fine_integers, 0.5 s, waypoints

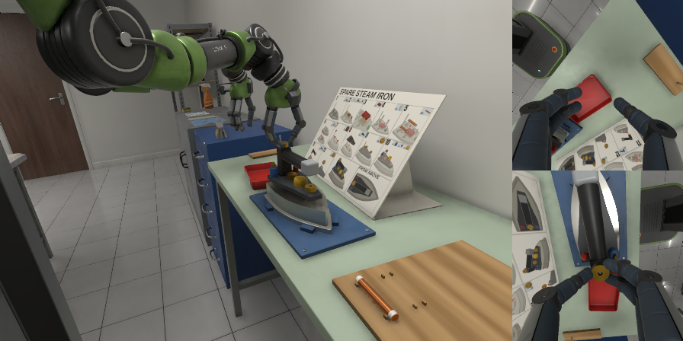R 534 59 167, 0 0 -100, -100 5 0, 13, tips 0 -14 144, 12 16 146, -12 16 146. L 512 319 175, 0 0 -100, 79 61 0, 45, tips 0 32 146, 12 -30 147, -12 -30 147. Base. Camera 235 -558 344, 31 89 -35, 93 -35 -8
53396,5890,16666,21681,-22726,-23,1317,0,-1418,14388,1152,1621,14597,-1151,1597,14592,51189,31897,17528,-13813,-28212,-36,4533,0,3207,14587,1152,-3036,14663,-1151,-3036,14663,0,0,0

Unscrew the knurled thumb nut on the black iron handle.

53407,5819,16854,22076,-22417,63,0,0,978,13189,1152,-484,13697,-1151,-506,13691,51189,31940,17432,-13813,-28214,-36,4591,0,3234,14591,1151,-3070,14669,-1152,-3070,14669,-8,-1,3
